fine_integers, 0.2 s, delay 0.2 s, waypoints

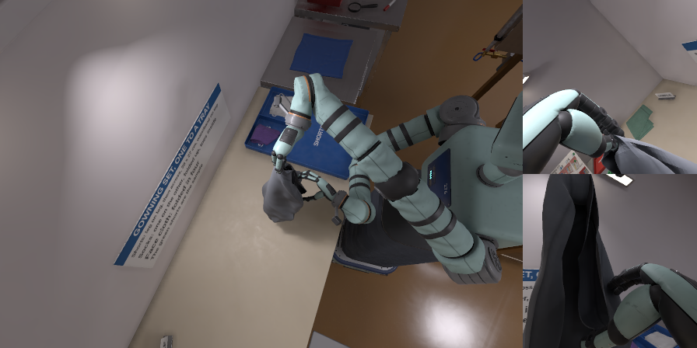R 478 84 376, 86 9 -50, 39 -75 53, 69, tips 12 -1 105, 18 81 105, 3 81 105. L 548 118 602, 7 33 -94, -20 -92 -34, 0, tips 4 -32 103, 17 -37 103, 4 -46 106. Base. Camera 466 385 1213, 18 -35 -92, -96 -25 -10
47826,8443,37611,23219,9399,13927,6945,1246,-149,10454,1787,8051,10549,323,8062,10532,54828,11833,60205,-27784,2947,-498,0,365,-3244,10325,1742,-3714,10333,364,-4600,10638,0,0,0

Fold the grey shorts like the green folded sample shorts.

48230,8360,37433,23220,9607,13976,6864,1253,-145,10457,1780,7970,10547,326,7996,10533,54721,11801,60255,-27723,3105,-602,0,1925,-7135,7716,1475,-1591,8861,410,-2782,9566,4,11,6
